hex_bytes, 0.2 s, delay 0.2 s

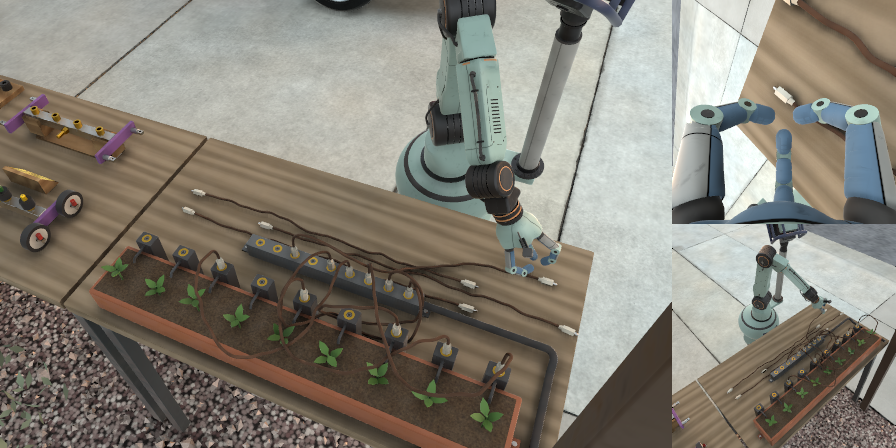R 410 1001 708, 52 82 -25, -73 57 36, 23, tips 0 -19 132, 17 9 132, -17 10 133. Base. Camera 1908, -3 77 64, 100 3 0

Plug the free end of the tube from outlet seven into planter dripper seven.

8088108C98007C97B2D69800800800800800800800800800800800800
